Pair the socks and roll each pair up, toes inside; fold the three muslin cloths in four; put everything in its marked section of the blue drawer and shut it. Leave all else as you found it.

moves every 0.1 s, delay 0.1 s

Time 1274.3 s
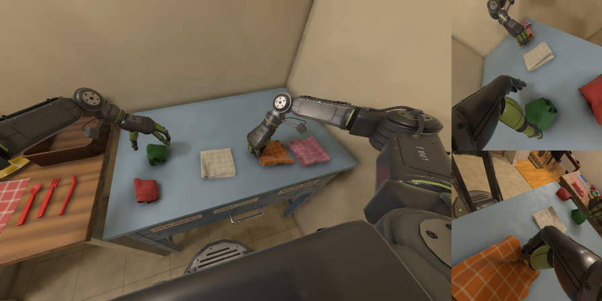C552 R537631349510599506417511446000t515541624i522552626m503549626r488547621l473549609e601563311 L430613344500600500404500473096t515512623i521394624m504393625r488393622l472397603e386554270 E485552

R501486499500502501500
R501486499499502501500
R501488499
R500490500499502500500
R500492500
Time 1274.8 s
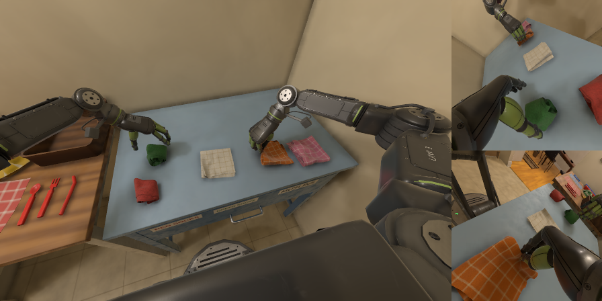C552 R538625349508600505415510449000t515541624i522552626m503549626r488547621l473549609e603562310 L430613344500600500404500473096t515512623i521394624m504393625r488393622l472397603e386554270 E485552

R500494500500501501500
R500496499
hold
hold
hold
hold
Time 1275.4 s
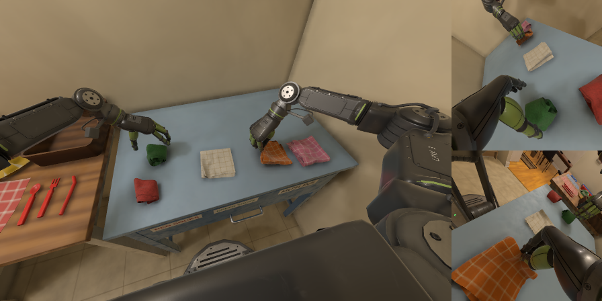C552 R538622349508600504414509450000t515541624i522552626m503549626r488547621l473549609e603561310 L430613344500600500404500473096t515512623i521394624m504393625r488393622l472397603e386554270 E485552

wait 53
R500497499
R500495499500501500500
R499493499
R499491498500502500500
R498489498500503500500
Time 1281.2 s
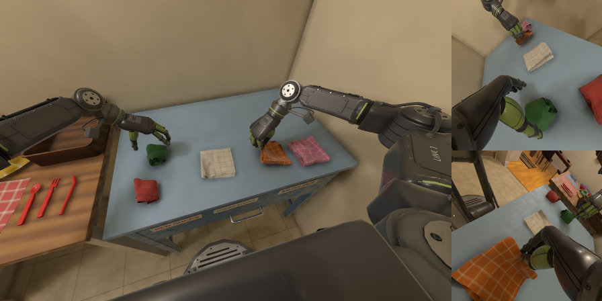C552 R538621349508600504413509451000t515541624i522552626m503549626r488547621l473549609e604560309 L430613344500600500404500473096t515512623i521394624m504393625r488393622l472397603e386554270 E485552

R497487498501503500500
R496485498501503500500
R495484498500503500500
R494485497500503500500
R494487497500503500500
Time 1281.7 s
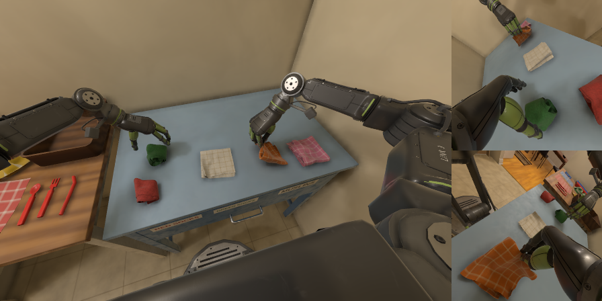C552 R535613349508600504410509457000t515541624i522552626m503549626r488547621l473549609e605558309 L430613344500600500404500473096t515512623i521394624m504393625r488393622l472397603e386554270 E485552

R495489498e498494502
R495491498500502500500e497494503
R496494498
R498497497
R499497498
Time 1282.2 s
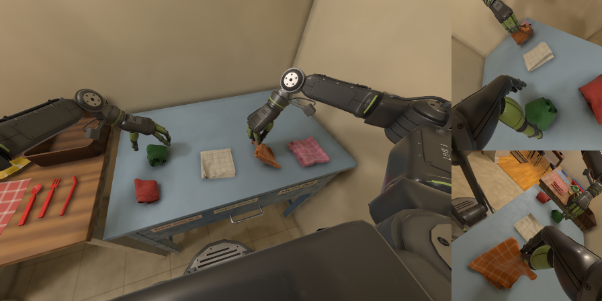C552 R533610348508600503409509460000t515541624i522552626m503549626r488547621l473549609e604557309 L430614344500600500404500473096t515512623i521394624m504393625r488393622l472397603e386555270 E485552

hold
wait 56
R500497499
R500496500500501500500
R500493500
R500491500500502500500
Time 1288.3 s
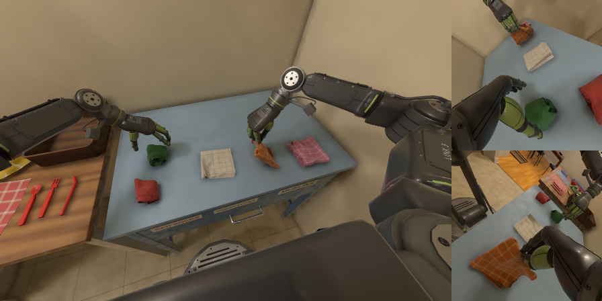C552 R533609348508600503409509460000t515541624i522552626m503549626r488547621l473549609e604556309 L430614344500600500404500473096t515512623i521394624m504393625r488393622l472397603e386555270 E485552

R500489500500502501500
R501487501500503501500
R501486502500503501500
R501485502500503501500
R501485501500503501500
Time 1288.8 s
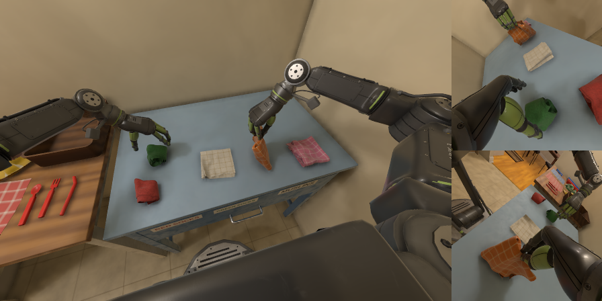C552 R533603349507600503407507465000t515541624i522552626m503549626r488547621l473549609e605554309 L430614344500600500404500473096t515512623i521394624m504393625r488393622l472397603e386555270 E485552

R501486500499503501500
R500488500499502500500
R500490501500502500500
R500493500
R500495500500501500500
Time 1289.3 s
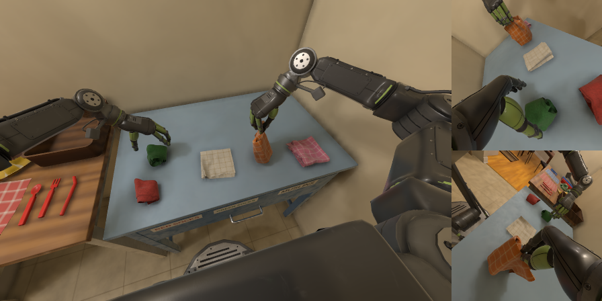C552 R534597350506600502405506469000t515541624i522552626m503549626r488547621l473549609e606553308 L430614344500600500404500473096t515512623i521394624m504393625r488393622l472397603e386555270 E485552

R500497499
hold
hold
hold
hold
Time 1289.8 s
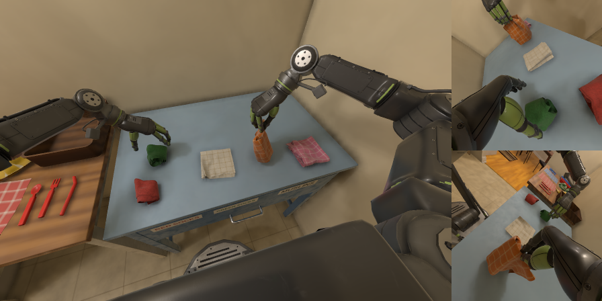C552 R534596350506600501405506470000t515541624i522552626m503549626r488547621l473549609e606553308 L430614344500600500404500473096t515512623i521394624m504393625r488393622l472397603e386555270 E485552

hold
R499499499
hold
hold
hold
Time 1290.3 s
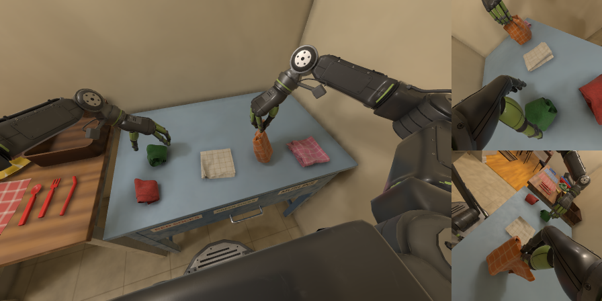C552 R534596350506600501405506470000t515541624i522552626m503549626r488547621l473549609e606553308 L430614344500600500404500473096t515512623i521394624m504393625r488393622l472397603e386555270 E485552

R500499498
hold
hold
hold
hold
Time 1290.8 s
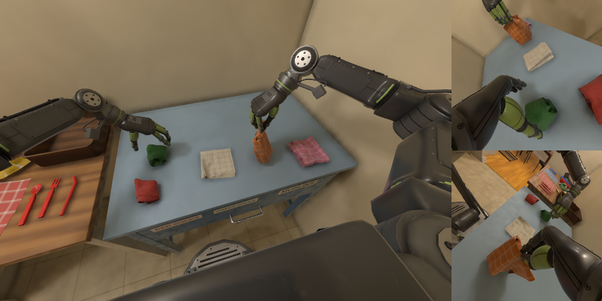C552 R534596350506600501405506470000t515541624i522552626m503549626r488547621l473549609e606553308 L430614344500600500404500473096t515512623i521394624m504393625r488393622l472397603e386555270 E485552

hold
hold
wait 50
R501499500
R503498500
R507498501
